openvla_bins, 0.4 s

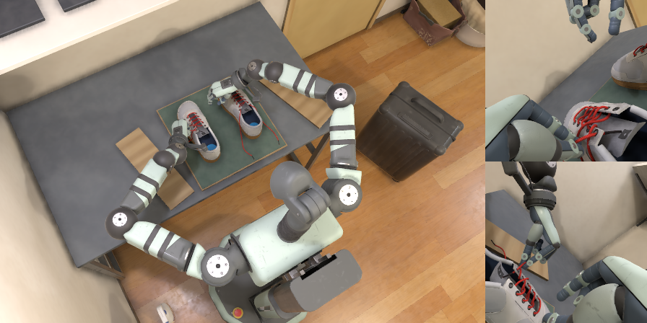R -97 -208 1477, -35 43 83, -90 9 -42, 9, tips 12 24 105, 13 55 105, 6 37 62, -8 33 55. L -195 -113 1511, 17 5 98, 25 96 -9, 0, tips 11 -35 106, 14 -41 105, 6 -37 56, -8 -35 50. Base. Camera 2260, 6 -35 -94

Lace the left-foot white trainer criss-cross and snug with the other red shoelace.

128 128 128 128 128 128 29 128 128 128 128 128 128 128 128 128 128 128 128 129 131 127 122 126 100 0 128 128 128 128 128 128 128 128 128 128 128 128 128 128 128
